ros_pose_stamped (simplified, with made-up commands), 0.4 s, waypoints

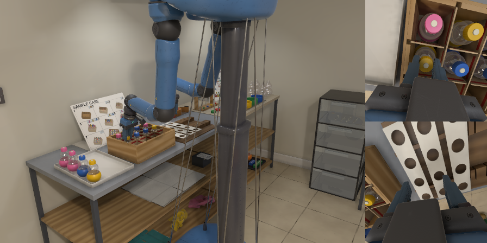R 505 -292 151, 0 0 -100, -17 -98 0, 68. L 493 114 120, 26 0 -96, 0 -100 0, 29. Base. Camera -754 1197 740, 58 -75 -32, -79 -61 -3
right_pose: {position: {x: 0.5049, y: -0.2920, z: 0.1509}, orientation: {x: 0.996, y: -0.087, z: 0.001, w: 0.001}}
right_gripper: {position: 0.0675}
left_pose: {position: {x: 0.4926, y: 0.1142, z: 0.1198}, orientation: {x: -0.991, y: 0.001, z: -0.133, w: 0.001}}
left_gripper: {position: 0.0290}
base: {forward: 0.0000, left: 0.0000, turn_left: 0.000}

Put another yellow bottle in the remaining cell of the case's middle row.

left_pose: {position: {x: 0.4926, y: 0.1142, z: 0.1169}, orientation: {x: -0.991, y: 0.001, z: -0.137, w: 0.001}}
left_gripper: {position: 0.0410}
base: {forward: 0.0002, left: 0.0000, turn_left: 0.000}
